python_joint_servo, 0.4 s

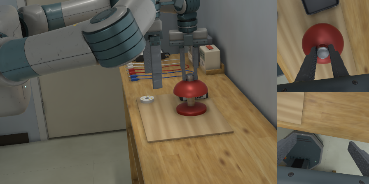R joints 108 45 -85 118 -71 99 -105, 498 -212 1021, 0 0 -100, 0 -100 0, 128. L joints 94 23 -89 83 93 -93 138, 676 101 898, 0 0 -100, 98 -22 0, 29. Torso joints 599. Camera 319 -1409 1423, 10 93 -35, 99 -14 -8
right.servo_j([1.885, 0.792, -1.488, 2.060, -1.230, 1.732, -1.836])
right.gripper.move(0.128)
left.servo_j([1.636, 0.403, -1.553, 1.451, 1.623, -1.616, 2.403])
left.gripper.move(0.029)
torso.move(0.599)

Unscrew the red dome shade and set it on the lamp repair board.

left.servo_j([1.636, 0.403, -1.544, 1.452, 1.622, -1.626, 2.816])
left.gripper.move(0.000)
